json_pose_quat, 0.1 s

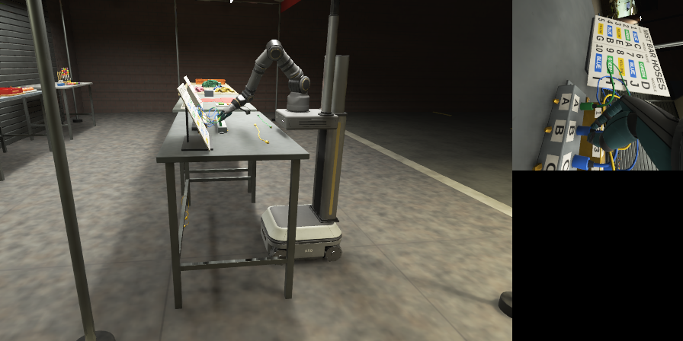R 521 -18 883, 53 -31 -79, 66 74 15, 0, tips 10 32 104, 13 49 106, 5 37 55. Base. Camera 621 1943 1203, -15 -94 -31, -99 15 2
{"arm": {"position": [0.521, -0.018, 0.883], "rotation": [0.320, 0.360, 0.875, -0.045], "gripper": 0.000, "thumb": [0.010, 0.032, 0.104], "index": [0.013, 0.049, 0.106], "middle": [0.005, 0.037, 0.055]}, "base": [0.000, 0.000, 0.000]}

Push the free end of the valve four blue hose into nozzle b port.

{"arm": {"position": [0.521, -0.017, 0.884], "rotation": [0.319, 0.361, 0.875, -0.047], "gripper": 0.006, "thumb": [0.013, 0.024, 0.105], "index": [0.013, 0.055, 0.105], "middle": [0.005, 0.036, 0.058]}}
